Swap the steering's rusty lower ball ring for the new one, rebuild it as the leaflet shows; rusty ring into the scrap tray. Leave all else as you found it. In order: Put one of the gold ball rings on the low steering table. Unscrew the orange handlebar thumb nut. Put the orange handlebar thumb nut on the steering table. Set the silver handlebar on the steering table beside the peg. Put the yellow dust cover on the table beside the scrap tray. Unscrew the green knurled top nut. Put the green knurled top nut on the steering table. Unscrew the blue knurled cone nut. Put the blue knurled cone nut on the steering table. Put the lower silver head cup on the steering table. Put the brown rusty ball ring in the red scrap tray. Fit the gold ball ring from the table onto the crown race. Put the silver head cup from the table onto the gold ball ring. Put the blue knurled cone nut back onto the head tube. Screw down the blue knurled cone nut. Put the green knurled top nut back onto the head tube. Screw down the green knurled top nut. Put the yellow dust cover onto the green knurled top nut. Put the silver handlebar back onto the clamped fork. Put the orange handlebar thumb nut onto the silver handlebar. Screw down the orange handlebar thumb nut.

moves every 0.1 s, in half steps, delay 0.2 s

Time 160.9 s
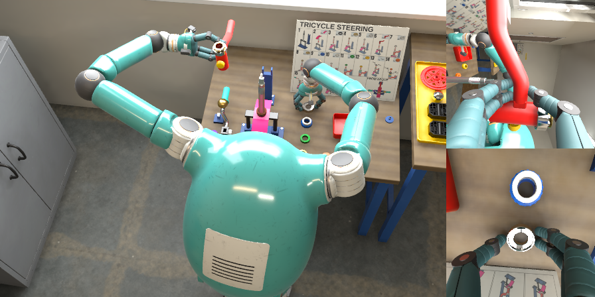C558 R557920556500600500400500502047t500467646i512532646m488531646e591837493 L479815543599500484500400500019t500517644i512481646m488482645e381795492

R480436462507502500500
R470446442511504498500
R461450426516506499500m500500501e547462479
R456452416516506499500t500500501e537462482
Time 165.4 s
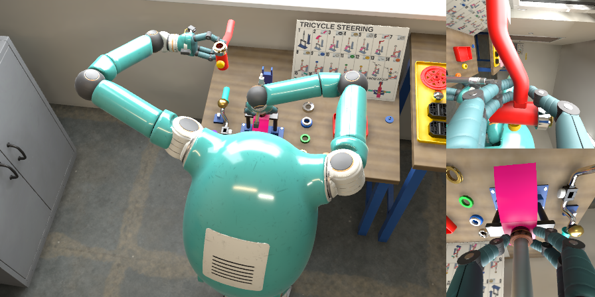C558 R510885525507591540401500517033t500476645i512528647m488523646e580820500 L479815543599500484500400500019t500518645i512481646m488483645e381795493

R500464500
R500442500500500500500
R500426500t500509498i500497499m500492498
R500416500e501446498
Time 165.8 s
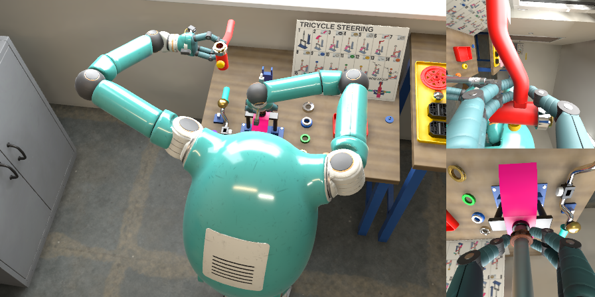C558 R510879525507591540401500516029t500476645i512522646m488523646e580818500 L479815543599500484500400500019t500518645i512481646m488483645e381795493

R500414500e502442497
R499412502
R499416502494498501500
R499430504476492503500
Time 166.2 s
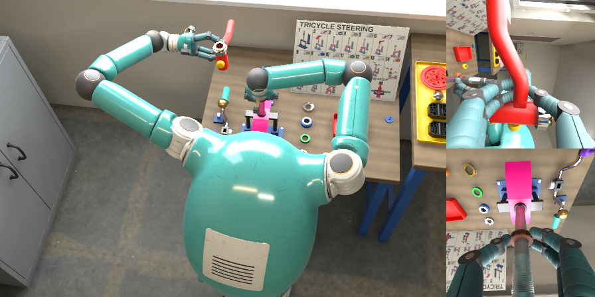C558 R510861525507591540401500516029t500476645i512522646m488523646e581807499 L479815543599500484500400500019t500518645i512481646m488483645e381795493

R499448509457486502500
R499456512449482503500
R498456510452482506500
R498448506469490505500e480474501
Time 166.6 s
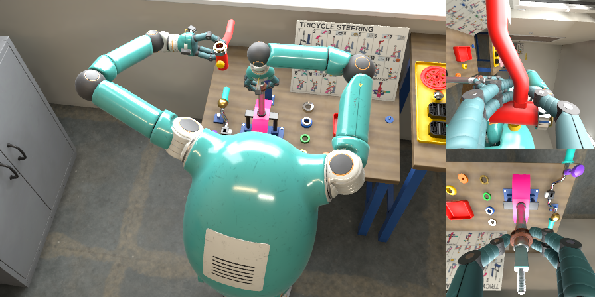C558 R510847526503598519400502509029t500476646i512522646m488523646e581800498 L479815543599500484500400500019t500518645i512481646m488483645e381795492

R498436503487496501500e484448491
R499430502e486444488
R500432500500500500500e491442484
R512444501e503450482
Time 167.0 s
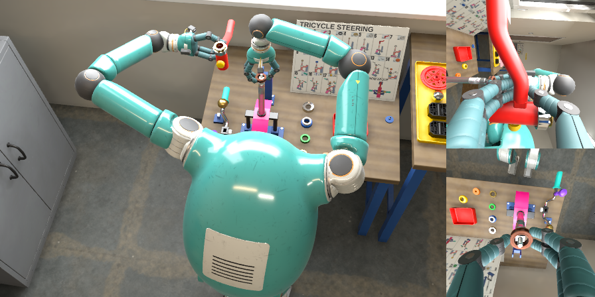C558 R509834526500600500400500501029t500476646i512522646m488523646e577794498 L479815543599500484500400500019t500518645i512482646m488483645e381795492

R526452501e514462483
R549474500500502500500e536486486
R572490502e557496484
R593502504500504500500e577488471
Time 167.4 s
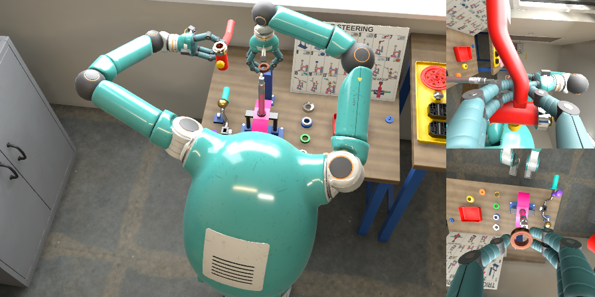C558 R513823526500600500400500502029t500476646i512522646m488523646e578783494 L479815543599500484500400500019t500518645i512482646m488483645e381795492

R605508503e586496465
R608516502500502500500e586512465
R605526503500502500500e581522464
R605534503498504499500e575524462
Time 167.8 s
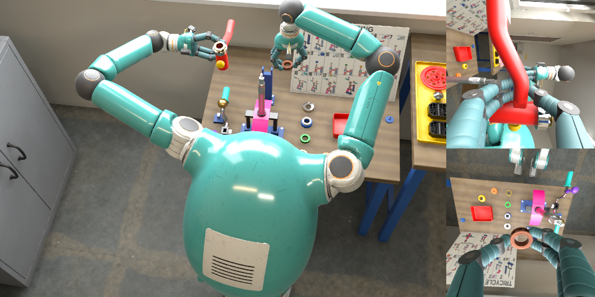C558 R534823527500600500400500504029t500476646i512522646m488523646e594782489 L479815543599500484500400500019t500518645i512482646m488483645e381795492

R604538502e569526460
R601540502e566530458
R599544501501502498500e559528458
R595552503e554530457
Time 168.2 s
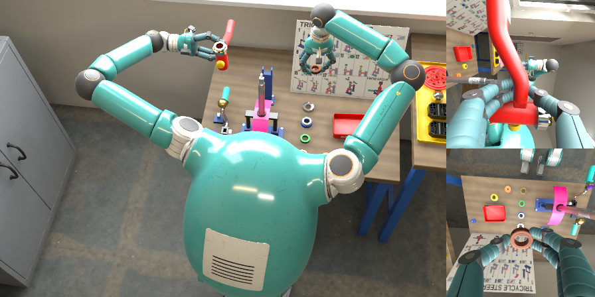C558 R557831528500600500400500506029t500476646i512522646m488523646e611787480 L479815543599500484500400500019t500518645i512482646m488483645e381795492

R589562501500502500500e546532462
R578572501498504499500e540532464
R568584501
R555592502501502498500
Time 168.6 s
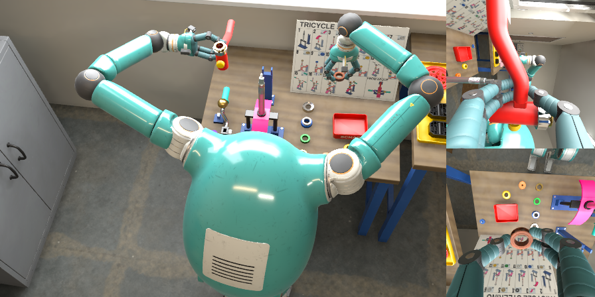C558 R578843529500600500400500508029t500476646i512522646m488523646e623794471 L479815543599500484500400500019t500518645i512482646m488483645e381795492

R543598501
R529604501500502500500
R520606499500502500500
R517608500
